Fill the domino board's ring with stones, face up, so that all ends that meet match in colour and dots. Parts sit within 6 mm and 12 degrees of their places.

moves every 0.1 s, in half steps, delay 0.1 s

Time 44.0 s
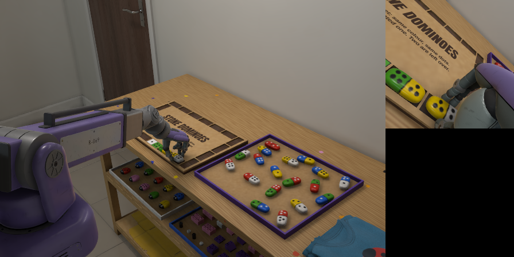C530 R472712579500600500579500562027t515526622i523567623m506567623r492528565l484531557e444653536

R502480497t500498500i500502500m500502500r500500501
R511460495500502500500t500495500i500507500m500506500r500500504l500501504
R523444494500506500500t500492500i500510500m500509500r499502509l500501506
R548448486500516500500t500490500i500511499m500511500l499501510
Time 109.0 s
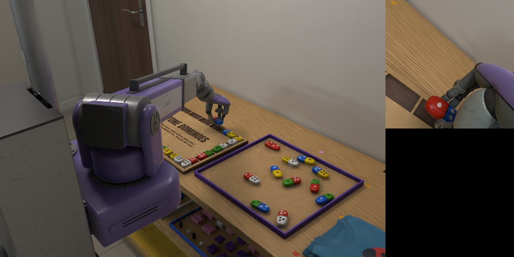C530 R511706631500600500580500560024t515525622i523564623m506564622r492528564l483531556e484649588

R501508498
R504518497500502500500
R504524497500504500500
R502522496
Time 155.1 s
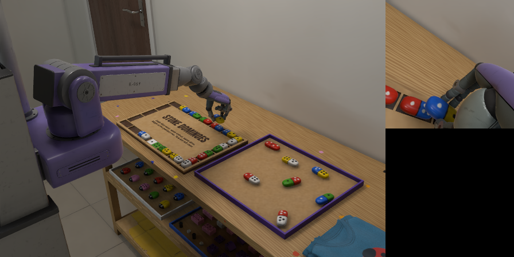C530 R512700624500600499592500540024t515525622i524564623m506564623r492529564l483531556e471643594

R423502613502488501500
R423506613502488501500
R421508612501488503500
R420512614501486503500
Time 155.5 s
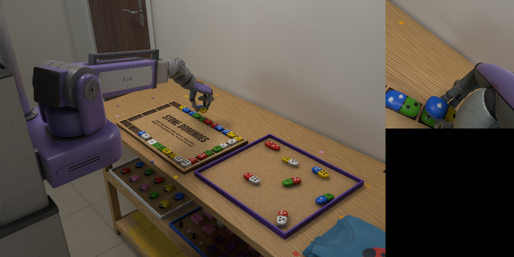C530 R494701651501600499588500548024t515525622i524564623m506564623r492529564l483531556e459644613

R420514614502486501500
R423514608502488501500t502513496
R427514601502488501500
R442512582502490501500
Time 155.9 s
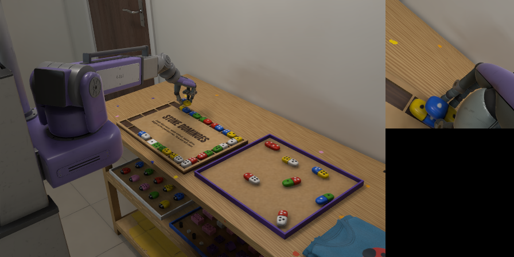C530 R478704674501600499583500556024t515525622i524564623m506564623r492529564l483531556e448647633

R458508561502492501500
R474504536
R487502516
R495500504
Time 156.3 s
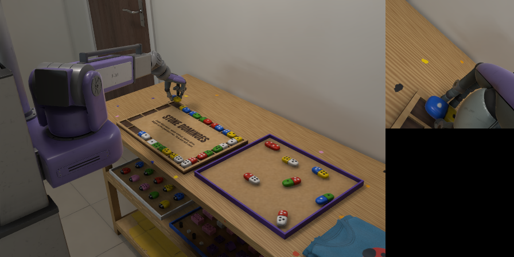C530 R468706688501600499580500560024t516525622i524564623m506564623r492529564l483531556e441649645

hold
R501498498502500501500
hold
hold
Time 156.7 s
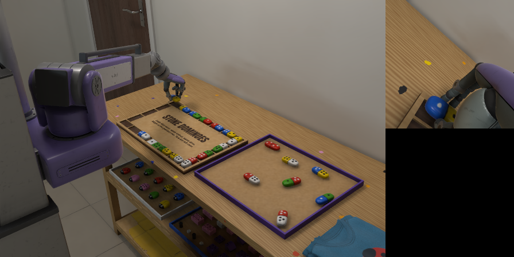C530 R467706689500600500580500560024t516525622i524564623m506564623r492529564l483531556e441649646

hold
R501496498
R502496496
hold
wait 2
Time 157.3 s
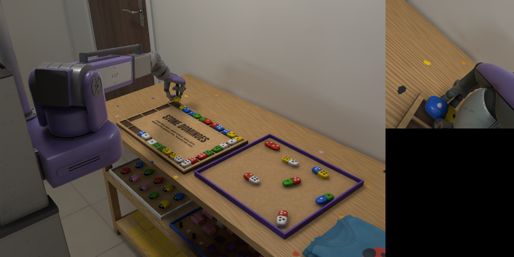C530 R467706689500600500580500560024t516525622i524564623m506564623r492529564l483531556e441649645

R500506496500498500500
R503514495
R503520495
R502522496
